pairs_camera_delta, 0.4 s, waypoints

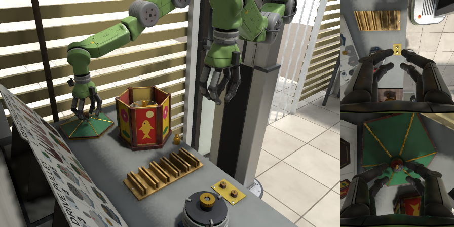R -336 5 1085, -1 87 50, 53 -41 74, 40, tips 18 -28 147, 18 28 147, -18 28 147, -18 -28 147. L 132 -47 725, -2 87 50, 82 -27 51, 15, tips 18 15 146, 18 -16 146, -18 -15 147, -18 15 146. Base. Camera 610, 1 -87 -50

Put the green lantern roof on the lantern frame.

R: position x=-1 y=+4 z=+1 rotation rx=-0.1 ry=-0.1 rz=+0.2 grip=+1 index index_x=+0 index_y=+0 index_z=+0 middle middle_x=+0 middle_y=+0 middle_z=+0 ring ring_x=+0 ring_y=+0 ring_z=+0 | L: position x=+0 y=+0 z=+0 rotation rx=+0.1 ry=+0.0 rz=+0.0 grip=-1 thumb thumb_x=+0 thumb_y=-1 thumb_z=+0 index index_x=+0 index_y=+0 index_z=+0 middle middle_x=+0 middle_y=+0 middle_z=+0 ring ring_x=+0 ring_y=+0 ring_z=+0 | base forward=+0 left=+0 turn_left=+0.0
